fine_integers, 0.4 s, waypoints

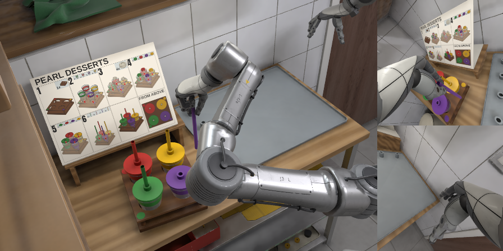R 674 -272 246, 0 0 -100, 94 34 0, 104, tips 9 -10 133, 25 112 135, 6 113 135, -11 113 131. L 584 394 301, 1 1 -100, -70 -72 -1, 1, tips 16 -38 135, 17 -61 136, 7 -49 68, -12 -47 60. Base. Camera -228 864 1112, 64 -36 -68, -55 -83 -8
67444,-27238,24639,-17995,-25720,16,10370,876,-997,13307,2487,11225,13492,650,11268,13535,-1135,11307,13135,58449,39409,30060,-28988,11796,-157,97,1635,-3753,13476,1749,-6060,13606,708,-4879,6773,-1158,-4696,6002,0,0,0

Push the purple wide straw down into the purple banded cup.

67421,-27165,24669,-18005,-25728,28,10370,877,-993,13308,2491,11221,13493,655,11266,13535,-1140,11305,13136,52292,49662,32581,-29390,10749,-161,59,1718,-4664,13195,1919,-5093,13297,705,-4874,6754,-1160,-4699,5995,-1,11,4
